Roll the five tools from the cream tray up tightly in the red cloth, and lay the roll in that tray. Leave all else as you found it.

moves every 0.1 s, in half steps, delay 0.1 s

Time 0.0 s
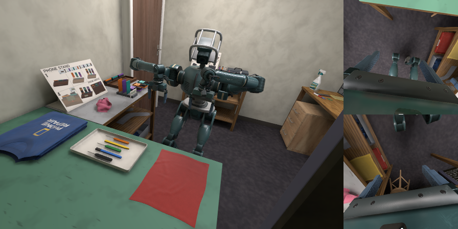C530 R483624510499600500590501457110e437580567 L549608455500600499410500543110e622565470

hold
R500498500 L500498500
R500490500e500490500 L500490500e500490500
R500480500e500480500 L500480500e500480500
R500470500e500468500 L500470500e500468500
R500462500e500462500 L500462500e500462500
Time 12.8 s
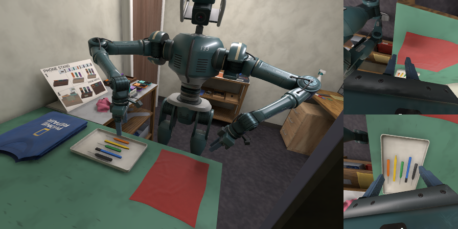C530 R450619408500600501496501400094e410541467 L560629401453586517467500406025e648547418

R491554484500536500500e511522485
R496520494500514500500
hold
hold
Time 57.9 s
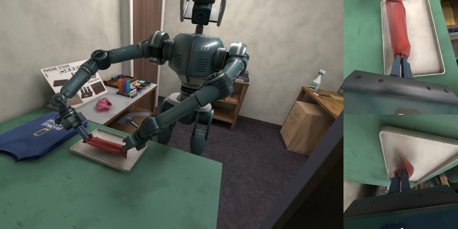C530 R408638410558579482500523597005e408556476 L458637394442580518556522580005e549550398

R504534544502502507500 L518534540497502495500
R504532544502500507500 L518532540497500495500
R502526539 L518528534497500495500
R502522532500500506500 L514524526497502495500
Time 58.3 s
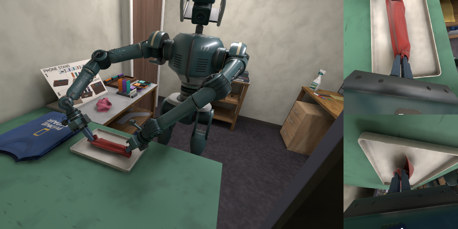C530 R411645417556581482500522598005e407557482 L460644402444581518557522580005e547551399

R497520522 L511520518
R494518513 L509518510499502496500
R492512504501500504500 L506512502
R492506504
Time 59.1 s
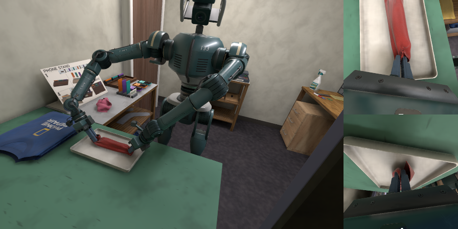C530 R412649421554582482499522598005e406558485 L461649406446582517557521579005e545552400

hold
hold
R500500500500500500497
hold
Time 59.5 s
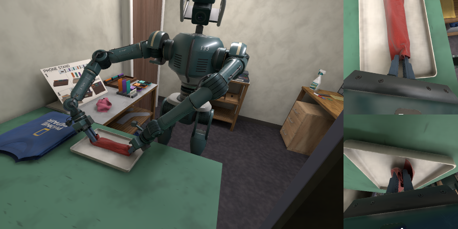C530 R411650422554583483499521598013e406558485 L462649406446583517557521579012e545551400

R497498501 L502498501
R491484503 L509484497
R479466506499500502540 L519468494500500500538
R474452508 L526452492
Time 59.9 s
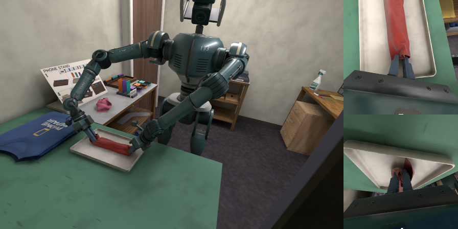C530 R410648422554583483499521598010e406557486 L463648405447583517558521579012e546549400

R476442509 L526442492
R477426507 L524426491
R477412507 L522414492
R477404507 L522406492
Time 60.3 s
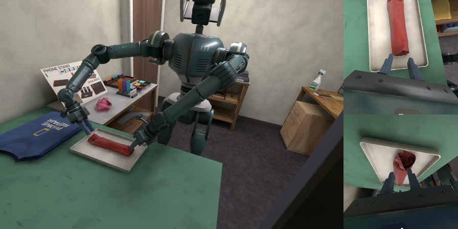C530 R405636424553583482499521598039e403551491 L468636404446583517557521579044e550536396

R479410506 L521410494
R488444504e494474511 L512444496
L504480499
R501500498
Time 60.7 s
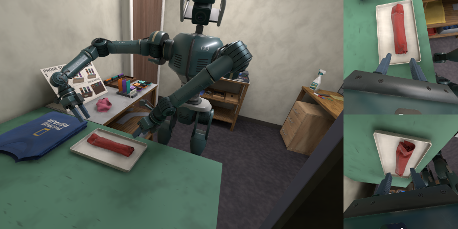C530 R401619425553583482499521598050e401543497 L472618402446583516557522579050e555521395

hold
R500500500
hold
hold
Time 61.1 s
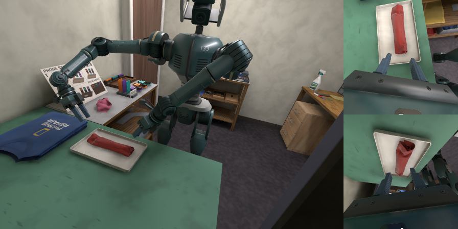C530 R401619425553583482499521598050e401543497 L472618403446583517557521579050e556521395

hold
hold
hold
hold
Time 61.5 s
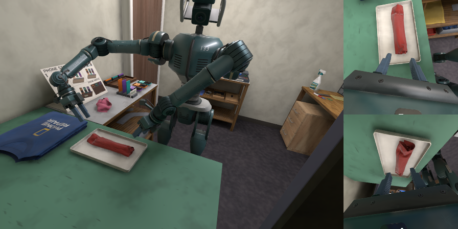C530 R401619425553583482499521598050e401543497 L472618402446583517557521579050e556521395

hold
hold
hold
hold
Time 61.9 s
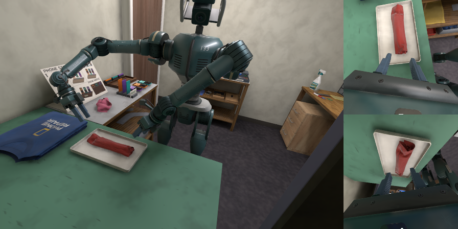C530 R401619425553583482499521598050e401543497 L472618402446583517557521579050e556521395

done
